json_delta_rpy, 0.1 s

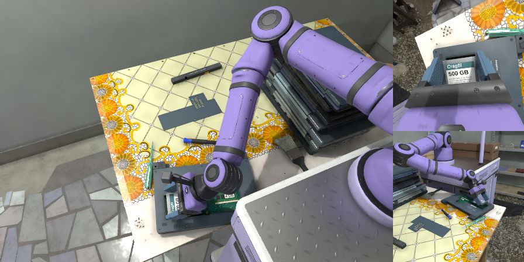R 453 417 63, 16 67 -72, 97 -24 -1, 69. Camera 214 471 798, 50 -24 -83, -39 -92 4

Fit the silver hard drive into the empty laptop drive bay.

{"arm": {"position": {"x": 0.3, "y": 0.6, "z": -2.3}, "grip": 0.63}}
